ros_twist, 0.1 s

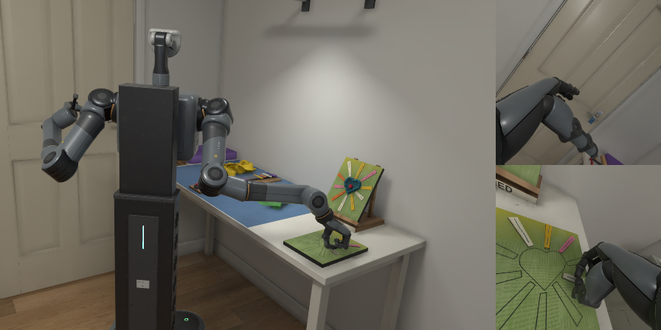R -138 -683 27, 0 1 -100, 9 -100 -1, 0, tips 17 36 108, 24 51 109, 6 44 75, -13 40 67. L 365 422 381, 91 -40 -12, -41 -90 -11, 96, tips 17 13 122, 29 -106 123, 6 -107 125, -18 -107 121. Camera -1472 -352 683, 96 0 -27, 3 -100 8

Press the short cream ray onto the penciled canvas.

right_twist: {linear: {x: -0.008, y: 0.012, z: -0.040}, angular: {x: 0.00, y: 0.00, z: 0.00}}
right_gripper: {position: 0.001}
right_thumb: {thumb_x: 0.000, thumb_y: 0.010, thumb_z: 0.000}
right_index: {index_x: 0.000, index_y: 0.000, index_z: 0.000}
right_middle: {middle_x: 0.000, middle_y: 0.000, middle_z: 0.000}
right_ring: {ring_x: 0.000, ring_y: 0.000, ring_z: 0.000}
left_twist: {linear: {x: 0.000, y: 0.000, z: 0.000}, angular: {x: 0.00, y: 0.00, z: 0.00}}
left_gripper: {position: 0.096}
left_thumb: {thumb_x: 0.000, thumb_y: 0.000, thumb_z: 0.000}
left_index: {index_x: 0.000, index_y: 0.000, index_z: 0.000}
left_middle: {middle_x: 0.000, middle_y: 0.000, middle_z: 0.000}
left_ring: {ring_x: 0.000, ring_y: 0.000, ring_z: 0.000}
